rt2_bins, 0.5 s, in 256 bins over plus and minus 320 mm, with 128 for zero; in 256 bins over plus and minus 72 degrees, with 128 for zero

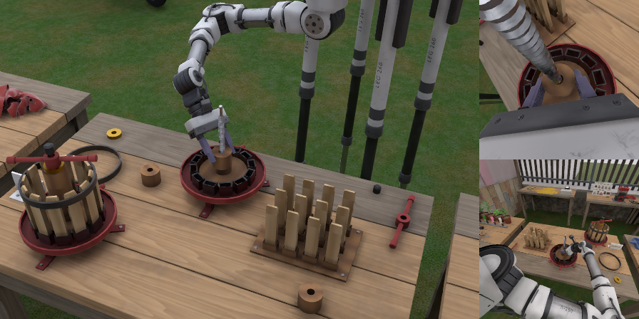R 666 69 123, 2 71 -71, 100 -2 0, 54. Base. Camera 1329 1016 1016, -48 -62 -62, -79 61 -1

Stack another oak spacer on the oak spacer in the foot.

0 128 128 128 128 128 128 76 128 128 128
